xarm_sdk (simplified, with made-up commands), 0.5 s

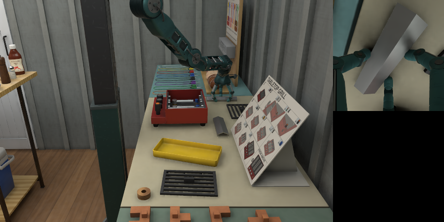R 507 329 15, 0 0 -100, -18 -98 0, 66, tips 0 -45 152, 35 20 152, -34 20 152. Base. Camera 19 -1236 627, 9 92 -39, 99 -11 -3
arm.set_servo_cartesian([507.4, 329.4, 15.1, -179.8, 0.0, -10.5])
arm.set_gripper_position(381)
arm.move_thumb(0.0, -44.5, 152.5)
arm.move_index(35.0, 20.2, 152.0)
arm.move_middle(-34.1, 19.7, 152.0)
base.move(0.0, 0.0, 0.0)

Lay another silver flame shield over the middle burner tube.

arm.set_servo_cartesian([492.8, 333.6, 69.4, -178.0, -0.2, -8.1])
arm.set_gripper_position(264)
arm.move_thumb(0.0, -29.5, 149.6)
arm.move_index(23.7, 12.0, 149.2)
arm.move_middle(-21.2, 10.4, 148.4)
